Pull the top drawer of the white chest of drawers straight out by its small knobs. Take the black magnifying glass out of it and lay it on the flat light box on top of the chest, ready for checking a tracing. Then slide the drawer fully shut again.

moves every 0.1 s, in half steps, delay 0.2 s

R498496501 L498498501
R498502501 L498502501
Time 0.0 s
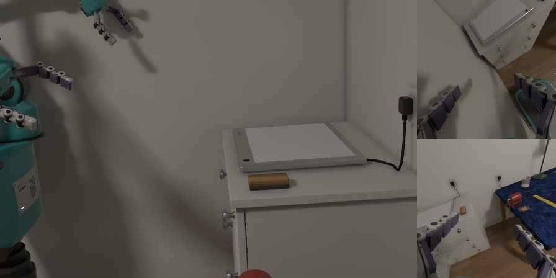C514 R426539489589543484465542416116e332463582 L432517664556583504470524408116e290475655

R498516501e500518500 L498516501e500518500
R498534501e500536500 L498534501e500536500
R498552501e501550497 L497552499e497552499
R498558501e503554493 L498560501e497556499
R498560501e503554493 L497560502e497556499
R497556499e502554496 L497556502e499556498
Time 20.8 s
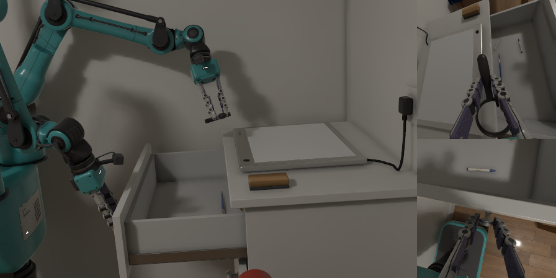C514 R434625552532593517500518402033e367487558 L508573621528581448404519478021e387497657

L588478477473458496500
L590482476473460496500
L590486476472460497500
L592486476472460497500
L592488476472460497500
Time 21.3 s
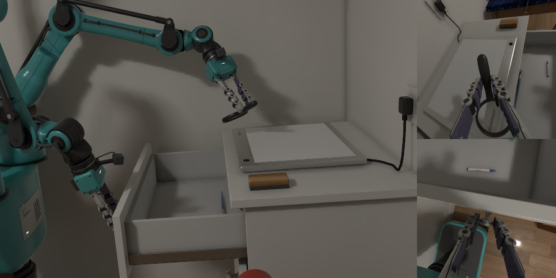C514 R434625552532593517500518402033e367487558 L527569616545570445416513448021e394502655

L591490475472462497500
L591504475476468497500
L589520474483476497500
L575534476491486497500
L556540479
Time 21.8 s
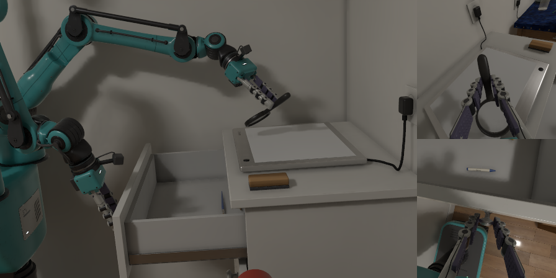C514 R434625552532593517500518402033e367487558 L546568611560560447433502426021e404512653

L537540483
L523538484
L519538485
L514538485
L514538488
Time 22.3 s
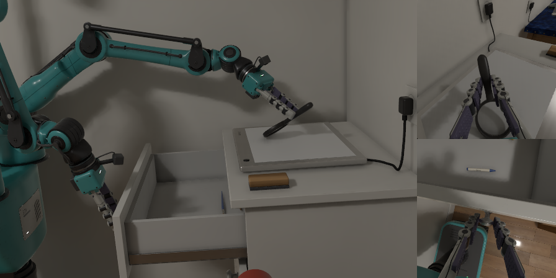C514 R434625552532593517500518402033e367487558 L557577606563557448436500423021e412523650

L512538489
L510540491
L508540490
L506536491
L504530495
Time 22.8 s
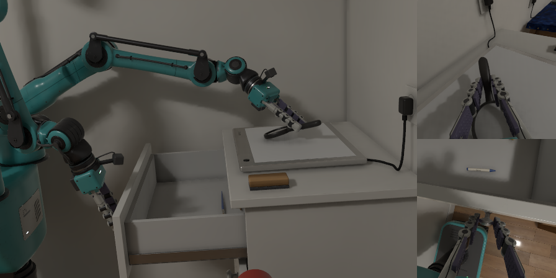C514 R434625552532593517500518402033e367487558 L560586604563558448436500423021e416530649

L503518498
L500508500
hold
hold
hold
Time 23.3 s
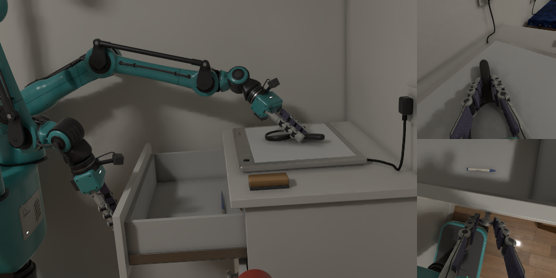C514 R434625552532593517500518402033e367487558 L562591603563558448436500423021e417533649

L498496501499500498526
hold
hold
hold
L495492503
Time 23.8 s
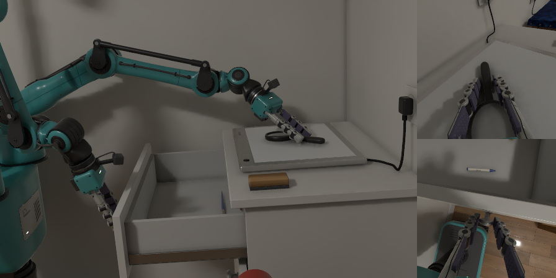C514 R434625552532593517500518402033e367487558 L562591602563557447436500423047e417534649

L487476509
L475454517
L449432525
L424422530
L399424529
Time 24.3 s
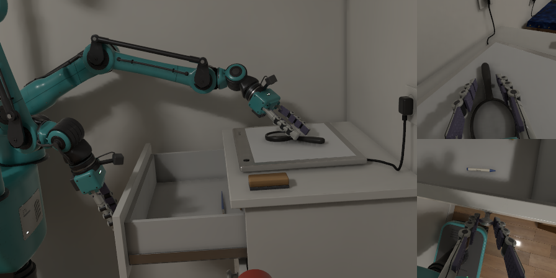C514 R434625552532593517500518402033e367487558 L558586605563557447436500423047e414527650

L383432526
L374440525
L373446523
L385452520499500503500
L402458516
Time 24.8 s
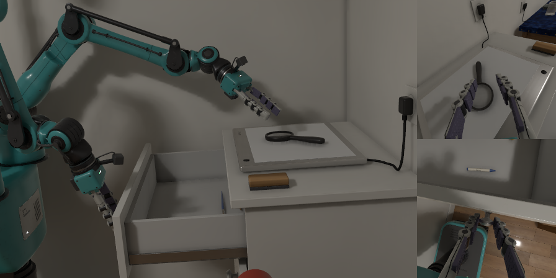C514 R434625552532593517500518402033e368487558 L535572610564557448436501423047e394503653

L429468512
L452478508
L475486505
L487492502
hold
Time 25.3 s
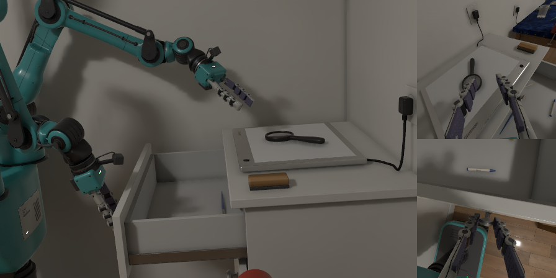C514 R434625552532593517500518402033e368487558 L521566613563557448436500423047e382494654

hold
hold
R507500500497498499500
R523500502498500497500
R544500501498500489500
R570500501498502482500
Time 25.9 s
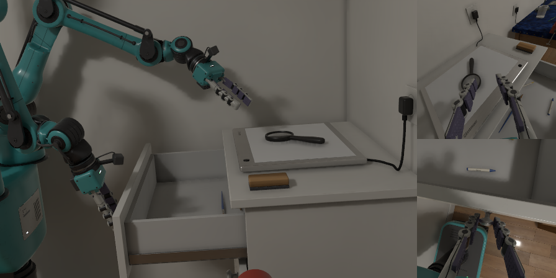C514 R434625552532593517500518402033e368488558 L520566613563557447436500423047e381493654

R590500502499504477500
R598500502498504472500
R600500502498504472500
R598500502498504472500
R599500503498504472500
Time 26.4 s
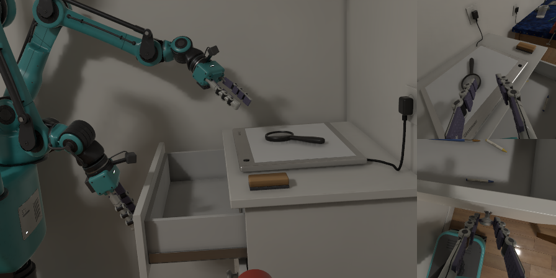C514 R449626552544588517501518402033e375491557 L520566613563557448436500423047e382493654

R598500502498506472500
R599500503498506472500
R599500503498506472500
R599500503498506472500
R599500503498506472500
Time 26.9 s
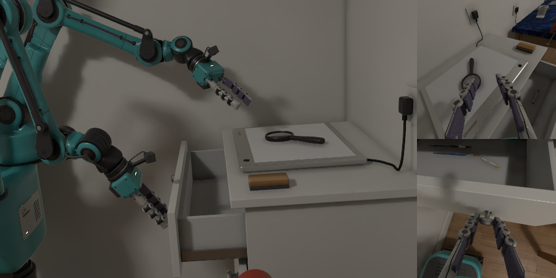C514 R468626552559580515501518402033e385496556 L520566613563557448436500423047e381493654

R599500503499506474500
R599498503499506474500
R593498502499506474500
R586498502499504477500
R574498503500504478500
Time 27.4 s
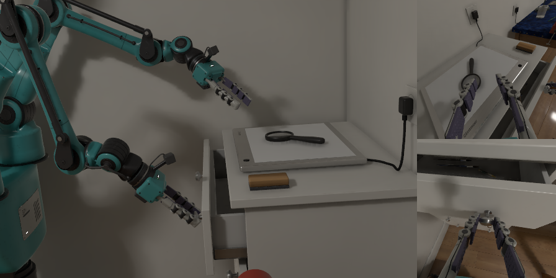C514 R487627553571569513501518402033e395504555 L520566612563558448436500423047e381493654

R564498502499504481500
R555496504499504484500
R548496504498502487500
R541496504
R534496504499502491500
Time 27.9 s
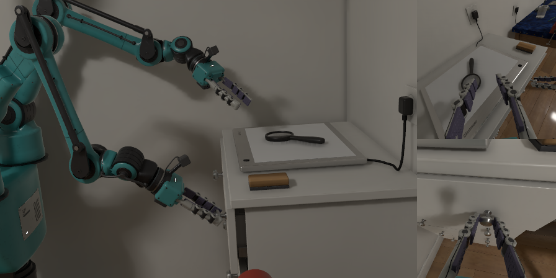C514 R499627553578561512501518402033e400509556 L520566612563558448436500423047e381493654

R523496502
hold
hold
hold
R507496503499502496527
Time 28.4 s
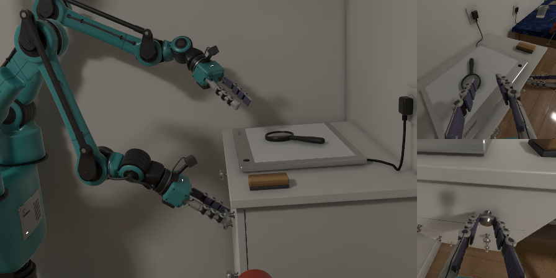C514 R502627553580559512501518402033e402511556 L520566612563557448436500423047e381493654

hold
hold
hold
R497494499499500498500
R488488501
